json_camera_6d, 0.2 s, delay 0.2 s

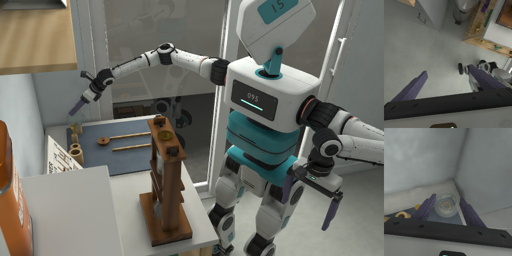R -574 -94 1731, -70 54 46, 13 -53 84, 73. L 341 255 1066, -5 84 54, -69 -42 58, 128. Base. Camera 1042, 5 -84 -54
{"right": {"position": [-0.574, -0.094, 1.731], "rotation": [-0.698, -0.650, -0.301, 0.132, -0.530, 0.838], "gripper": 0.073}, "left": {"position": [0.341, 0.255, 1.066], "rotation": [-0.718, 0.347, -0.603, -0.694, -0.422, 0.583], "gripper": 0.128}, "base": [0.000, 0.000, 0.000]}

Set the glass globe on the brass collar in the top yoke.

{"right": {"position": [-0.577, -0.088, 1.735], "rotation": [-0.698, -0.650, -0.301, 0.132, -0.530, 0.838], "gripper": 0.073}, "left": {"position": [0.341, 0.255, 1.066], "rotation": [-0.718, 0.347, -0.603, -0.694, -0.422, 0.583], "gripper": 0.128}, "base": [0.000, 0.000, 0.000]}
